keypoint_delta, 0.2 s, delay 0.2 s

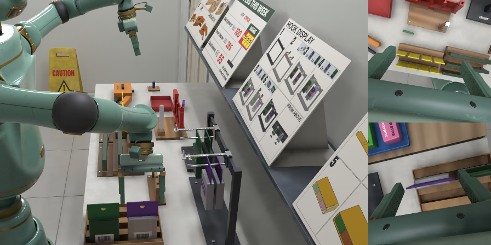R -83 705 989, 6 91 -42, -99 0 -15, 93. L -163 493 1684, 25 97 3, 14 0 -99, 110. Base. Camera 856, 2 43 90, 100 -4 0

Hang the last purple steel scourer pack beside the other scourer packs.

R501520499499500501499501501 L500500500
